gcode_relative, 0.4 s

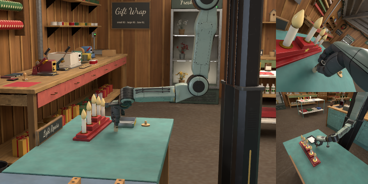R 467 -268 64, 3 -34 -94, 6 -94 34, 14, tips 20 39 148, 31 71 150, 8 72 150, -13 49 75. Camera 703 1741 567, -17 -97 -17, -98 17 0

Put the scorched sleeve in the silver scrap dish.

G91 G1 X-16.0 Y-26.5 Z38.2 A-2.1 B6.7 C7.6 S0.0
M100 (middle) -0.9 -0.8 -0.9
M100 (ring) 0.0 1.2 -3.9
